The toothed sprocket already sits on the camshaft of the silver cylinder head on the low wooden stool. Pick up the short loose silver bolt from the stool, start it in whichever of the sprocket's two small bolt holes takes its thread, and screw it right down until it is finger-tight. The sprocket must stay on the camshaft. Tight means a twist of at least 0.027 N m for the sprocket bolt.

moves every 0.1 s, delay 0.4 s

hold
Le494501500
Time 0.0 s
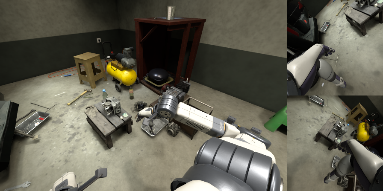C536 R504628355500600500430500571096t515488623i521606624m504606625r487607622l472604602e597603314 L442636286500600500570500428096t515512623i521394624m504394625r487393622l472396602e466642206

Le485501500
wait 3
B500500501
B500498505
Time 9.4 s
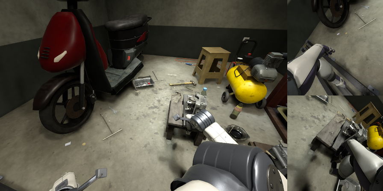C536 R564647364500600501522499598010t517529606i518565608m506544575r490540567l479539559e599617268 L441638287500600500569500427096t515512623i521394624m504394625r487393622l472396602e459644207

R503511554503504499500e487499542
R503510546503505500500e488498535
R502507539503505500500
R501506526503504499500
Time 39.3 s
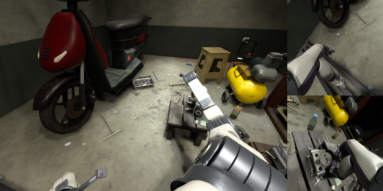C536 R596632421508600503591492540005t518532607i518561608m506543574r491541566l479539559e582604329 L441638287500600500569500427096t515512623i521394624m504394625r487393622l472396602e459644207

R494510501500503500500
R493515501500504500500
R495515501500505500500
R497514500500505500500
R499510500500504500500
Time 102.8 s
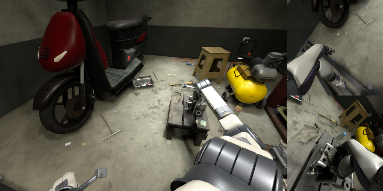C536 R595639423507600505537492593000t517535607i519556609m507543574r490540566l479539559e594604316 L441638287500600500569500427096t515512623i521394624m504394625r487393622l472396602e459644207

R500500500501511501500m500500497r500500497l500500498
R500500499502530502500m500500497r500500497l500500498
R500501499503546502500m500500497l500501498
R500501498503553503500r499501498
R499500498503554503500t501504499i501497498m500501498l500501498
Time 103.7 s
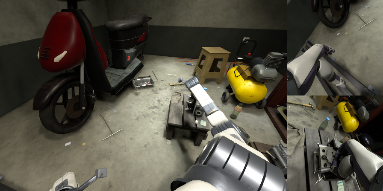C536 R595640423506600505585492552000t517535606i519555608m507543568r490541560l479540554e585606324 L441638287500600500569500427096t515512623i521394624m504394625r487393622l472396602e459644207

R500500500t501504498i501496498m500501498r500501498
Rt500502499i500498499m500501500r500501500
R500500500500496500500m500500501
R501500501499480499500t500501500i500499500m500500501r500500501e522504484
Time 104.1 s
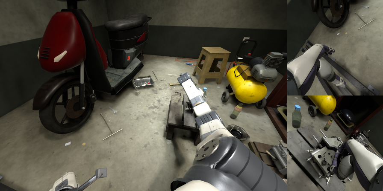C536 R594640422507600505600493506000t518535606i519555608m507544564r490542558l478542552e572604335 L441638287500600500569500427096t515512623i521394624m504394625r487393622l472396602e459643207

R501500501498462498500t500499500i500501500r500499500
R501500501497449498500t500497500i500503499
R501500501496445498500t500497500i500503499
R500499502496444497500
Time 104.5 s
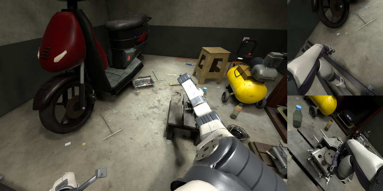C536 R594640422507600505599493508000t518535606i519556608m507545564r490543557l478542552e572604335 L441638287500600500569500427096t515512623i521394624m504394625r487393622l472396602e459643207

R500499502497450497500
R500499501499468499500i500502500m500499501r500500501l500499501
Rt500501500m500499503r500500502
Rm500499505r500498503l500499501
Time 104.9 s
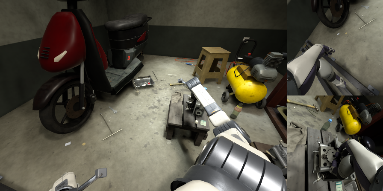C536 R595640423507600504569492572004t518532606i519558607m507545564r490542557l478542552e587605323 L441638287500600500569500427096t515512623i521394624m504394625r487393622l472396602e459643207

Rm499500506r500497504l501498506
R500500500500500500500m499500506
Rt500505500i500496500m500500505r500501506l501499506
hold
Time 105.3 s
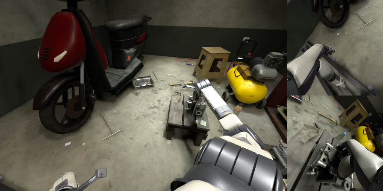C536 R595640423507600505537493592005t518532606i519560607m507544566r490542558l478541552e594604316 L441638287500600500569500427096t515512623i521394624m504394625r487393622l472396602e459643207

Ri500496500
Rt500498500i501496501
Ri500500501
Rt500501498i500499498m500500499r500500499l500500499
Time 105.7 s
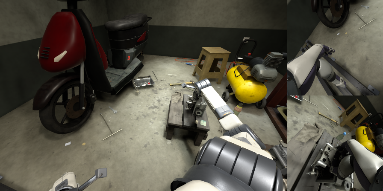C536 R595640423507600505537493592001t518534606i519559607m506543573r490540564l479539559e594604316 L441638287500600500569500427096t515512623i521394624m504394625r487393622l472396602e459643207

Rt500505497i500497497m500500497r500500497l500500497
Rt500503498i500498498l501500497
R500500500501510501500t500502500i500498500m500500497r500500497
R500500499502529502500m500500497r500500497l500500497e488502511
R500500499503546502500m500500497
R500500499503555502500t500503499i500497499m500500497r499501498l500501498
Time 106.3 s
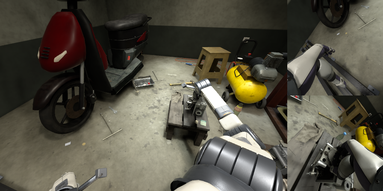C536 R595640423507600505537493592000t518535606i519556607m507544573r490541565l479539559e594604316 L441638287500600500569500427096t515512623i521394624m504394625r487393622l472396602e459643207

R500501499504555502500i501497498m500500497r499501498
R499500498504554502500t501505498i501496498r500501498l500501498
R499500498502541502500m500500497r500501497
R499499499501522501500t501506497m500501498l500501498
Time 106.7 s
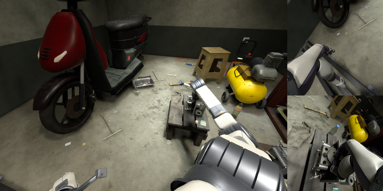C536 R595640423507600505567492574000t518535606i519556608m507544569r491540561l479539555e589605320 L441638287500600500569500427096t515512623i521394624m504394625r487393622l472396602e459643207

Ri501495498m500501498r500501498
R500500500t500504498i500496498m500501498r500501498l500501499
Rt500503499i500497499m500500499
R500500500500496500500i500498499
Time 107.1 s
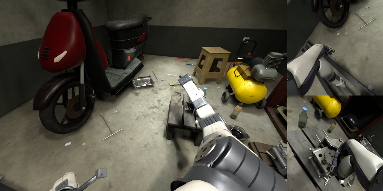C536 R594640422507600506598492517000t518535606i519555607m507544566r490541559l479540553e574604334 L441638287500600500569500427096t515512623i521394624m504394625r487393622l472396602e459644207

R501500500498480499500t500501500i500499500m500500501r500500501
R501500501497461498500t500499500i500501500
R501500501496449497500t500497500i500503499e545503465
R501500501496445497500t500497500
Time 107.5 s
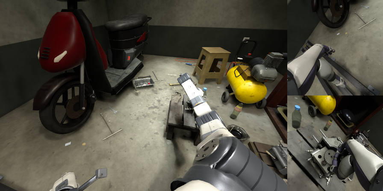C536 R594640422507600505600493506000t518535606i519555608m507545563r490543557l478541552e572603335 L441638287500600500569500427096t515512623i521394624m504394625r487393622l472396602e459644207

R501499502497446498500i500502500
R500499502497450498500t500499500
R500499501499468499500
Ri500502500m500500501r500499501l500499501
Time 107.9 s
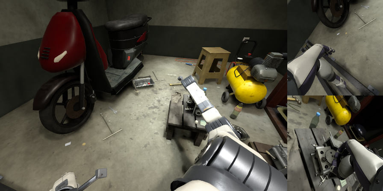C536 R595640423507600505591492541001t518534606i519556608m507545564r490543557l478542552e583605326 L441638287500600500569500427096t515512623i521394624m504394625r487393622l472396602e459644207

Rt500501500m500499505r500500503
R500500500500500500500m500500506r500498505l501497503
Rm499500506r500499504l501499505
Rt500505500i500495500m499499506r500498506l501499507
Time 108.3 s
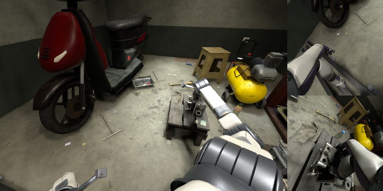C536 R595640423508600504542493590005t518532606i519559608m507545564r490543557l478542552e594603317 L440638287500600500569500427096t515512623i521394624m504394625r487393622l472396602e459644207

Rl500500505
Ri500495500
Rt500498500i501495500
Rt500500499i500498499
